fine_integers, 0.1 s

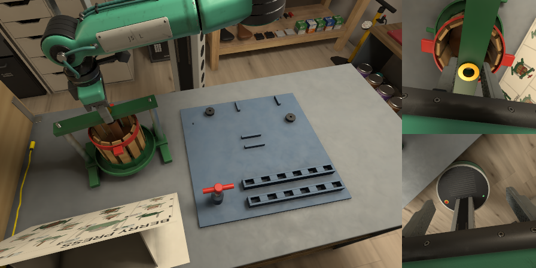R 402 -136 330, 0 0 -100, 0 -100 0, 110. L 631 66 223, -1 0 -100, 79 62 -1, 36. Base. Camera 922 426 684, -53 -18 -83, -30 95 -2
40211,-13628,32991,31413,-6,-41,11000,63086,6571,22325,-13696,-28159,14,3582,0,0,0

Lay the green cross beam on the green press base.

40161,-13633,33010,31408,-7,-21,11000,63115,6574,21932,-13725,-28160,4,2582,11,-6,-3
